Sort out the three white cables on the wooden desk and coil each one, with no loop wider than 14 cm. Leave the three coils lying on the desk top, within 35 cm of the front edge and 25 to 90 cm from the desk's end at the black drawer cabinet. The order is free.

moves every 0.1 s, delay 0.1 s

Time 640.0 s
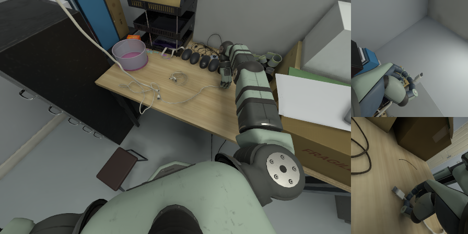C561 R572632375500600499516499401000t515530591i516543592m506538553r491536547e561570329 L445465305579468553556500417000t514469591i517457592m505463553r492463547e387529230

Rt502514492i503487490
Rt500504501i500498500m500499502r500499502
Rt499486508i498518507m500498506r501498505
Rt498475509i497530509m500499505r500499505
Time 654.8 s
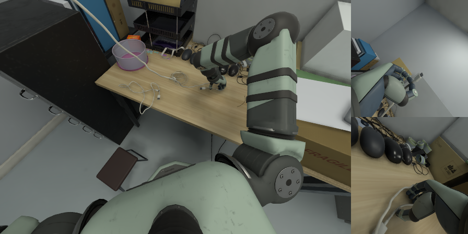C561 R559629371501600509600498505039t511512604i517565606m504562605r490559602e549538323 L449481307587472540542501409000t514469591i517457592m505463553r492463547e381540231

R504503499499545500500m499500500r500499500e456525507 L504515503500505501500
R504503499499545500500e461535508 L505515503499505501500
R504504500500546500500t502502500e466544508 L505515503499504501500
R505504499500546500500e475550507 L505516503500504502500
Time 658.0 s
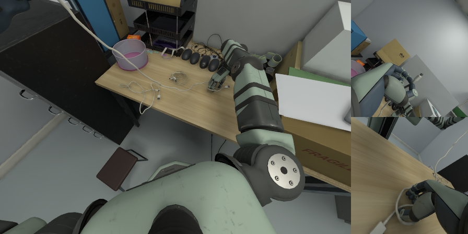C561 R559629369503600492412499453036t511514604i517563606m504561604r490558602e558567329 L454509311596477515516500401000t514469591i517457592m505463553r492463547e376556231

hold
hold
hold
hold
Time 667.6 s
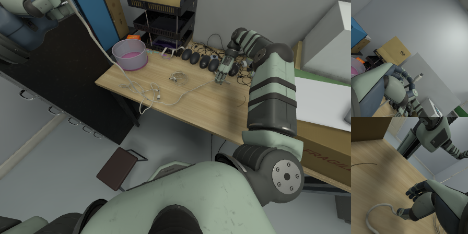C561 R565617372506600494441499419037t512515605i517563606m503564605r490564602e568555325 L458516314596477515515500401000t514469591i517457592m505463553r492463547e375558233

hold
hold
hold
hold
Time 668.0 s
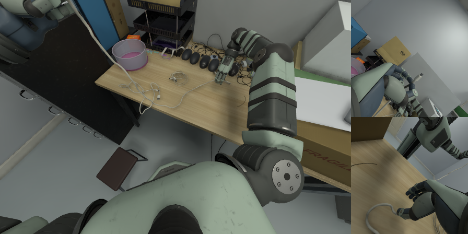C561 R565617372506600494441499419036t512515605i517563606m503564605r490564602e568555325 L458516314596477515515500401000t514469591i517457592m505463553r492463547e375558233

hold
hold
hold
hold
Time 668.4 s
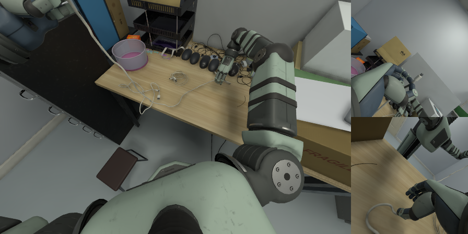C561 R565617372506600494441499419036t512515605i517563606m503564605r490564602e568555325 L458516314596477515515500401000t514469591i517457592m505463553r492463547e375558233

hold
hold
hold
hold
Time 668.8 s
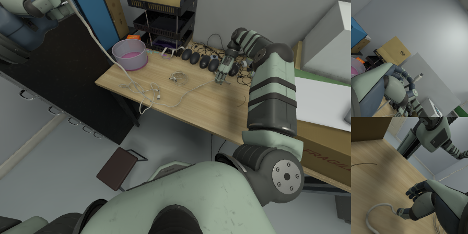C561 R565617372506600494441499419036t512515605i517563606m503564605r490564602e568555325 L458516314596477515515500401000t514469591i517457592m505463553r492463547e375558233

hold
hold
hold
hold
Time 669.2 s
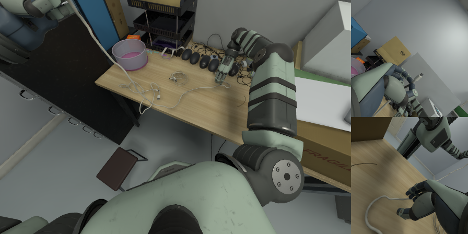C561 R565617372506600494441499419036t512515605i517563606m503564605r490564602e568555325 L458516314596477515515500401000t514469591i517457592m505463553r492463547e375558233

hold
hold
hold
hold
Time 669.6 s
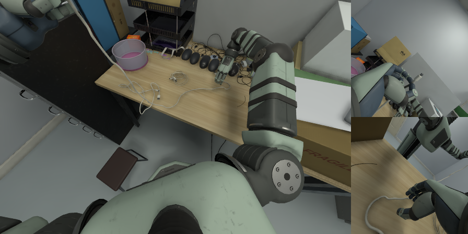C561 R565617372506600494441499419036t512515605i517563606m503564605r490564602e568555325 L458516314596477515515500401000t514469591i517457592m505463553r492463547e375558233

hold
hold
hold
hold
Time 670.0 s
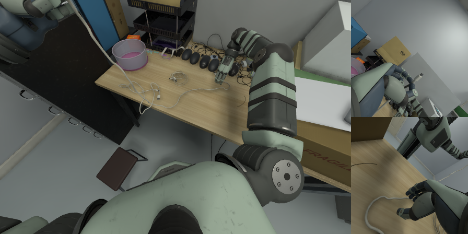C561 R565617372506600494441499419036t512515605i517563606m503564605r490564602e568555325 L458516314596477515515500401000t514469591i517457592m505463553r492463547e375558233

hold
hold
hold
hold
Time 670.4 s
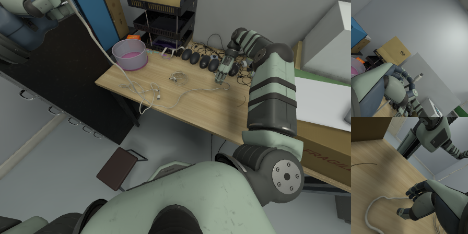C561 R565617372506600494441499419036t512515605i517563606m503564605r490564602e568555325 L458516314596477515515500401000t514469591i517457592m505463553r492463547e375558233

hold
R500499498500501499500t500501500r500499500
R500499499500507499500t500497500i500503500m500503500r500503500
R500499500500515500500t500494500i500506500m500506500r500506500
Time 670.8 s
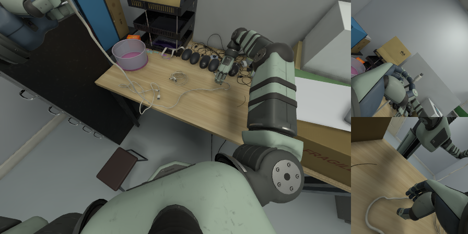C561 R565617372506600494438499422037t512515605i517564606m503564605r490564602e569554325 L458516314596477515515500401000t514469591i517457592m505463553r492463547e375558233

R500499500500519500500
R500499500500519500500
R500499499500519500500
R500498500501519500500
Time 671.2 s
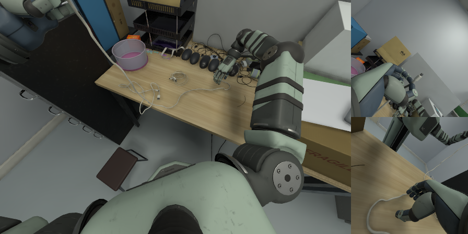C561 R565617373504600492419499442048t512509605i517569606m503570605r490570602e574552322 L458516313596477515515500401000t514469591i517457592m505463553r492463547e375558233

R499498500501519500500
R500499500500519500500
R500499500500519500500
R500498500500519500500
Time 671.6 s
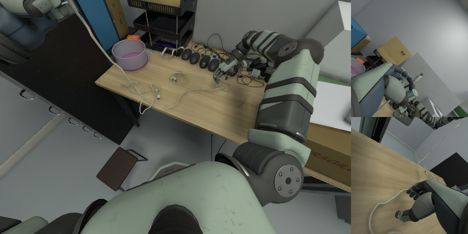C561 R565617374502600491406499467048t512509605i517569606m503570605r490570602e580548319 L458516314596477515515500401000t514469591i517457592m505463553r492463547e375558233

R500498500500519500500
R500499500501519500500
R499499500501519500500
R500499501500521500500
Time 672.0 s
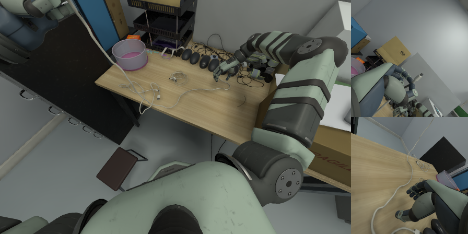C561 R564617374500600492400499495048t512509605i517569606m503570605r490570602e586545314 L458516314596477515515500401000t514469591i517457592m505463553r492463547e375558233

R501499504500530500500
R501499507501539500500
R502499508501544500500e528503477
R502500509500545500500
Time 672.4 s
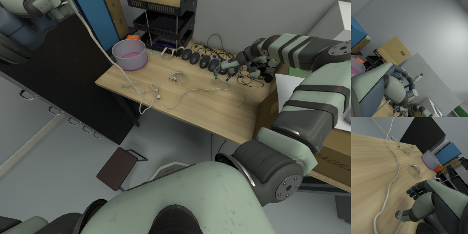C561 R565618377495600493412499547048t512509605i517569606m503570605r490570602e596544305 L458516314596477515515500401000t514469591i517457592m505463553r492463547e375558233

R502502509500545500500
R502502509501544500500
R502502508501544500500
R503503507501545500500
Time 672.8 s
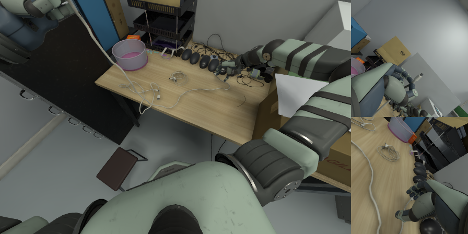C561 R565619381491600497459499591048t512509605i517569606m503570605r490570602e602546299 L458516314596477515515500401000t514469591i517457592m505463553r492463547e375558233

R503505507501545499500
R502506507500545500500
R502507507500545500500
R501507506501542500500e463492528
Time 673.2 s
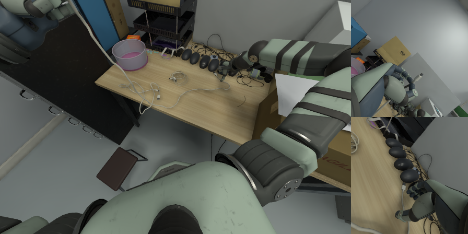C561 R567622384492600501516500599048t512509605i517569606m503570605r490570602e598542303 L458516314596477515515500401000t514469591i517457592m505463553r492463547e375558233

R500504503501527500500
hold
hold
hold
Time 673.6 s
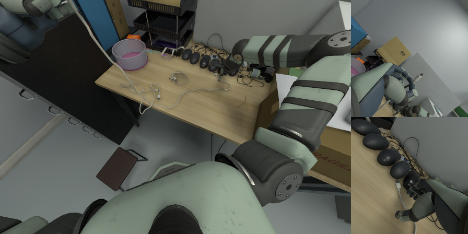C561 R567623386493600505547499588048t512509605i517569606m503570605r490570602e588540310 L458516314596477515515500401000t514469591i517457592m505463553r492463547e375558233

R500499499500500500500
hold
hold
hold
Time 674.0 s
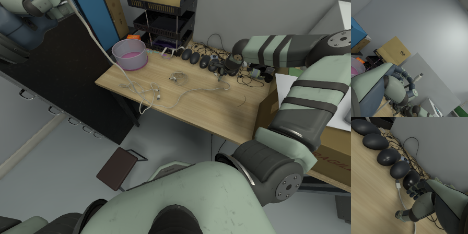C561 R567623386493600505547499588048t512509605i517569606m503570605r490570602e588540310 L458516314596477515516500401000t514469591i517457592m505463553r492463547e375558233

hold
R499503500500501500500
R497506502
R497507502500501500500
R498507500
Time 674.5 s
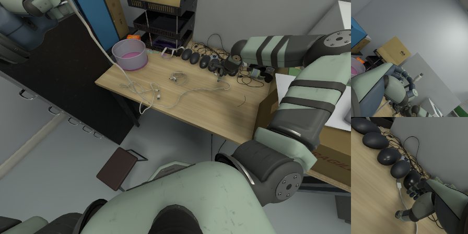C561 R567624386493600505547499588048t512509605i517569606m503570605r490570602e586540311 L458516314596477515515500401000t514469591i517457592m505463553r492463547e375558233

R499507499
R500508499
R501507499 L498499498
R500505498500499500500 L495500498
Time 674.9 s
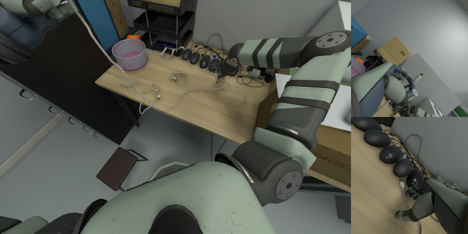C561 R566628387493600505548499588048t512509605i517569606m503570605r490570602e585542313 L458516314596477515515500401000t514469591i517457592m505463553r492463547e375558233

R497503494500491500500 L490501496500501499500
R495500489500481500500 L485502495500503497500
R494498485500472500500 L479502493501504495500
R493499484500467500500 L475503492501505494500
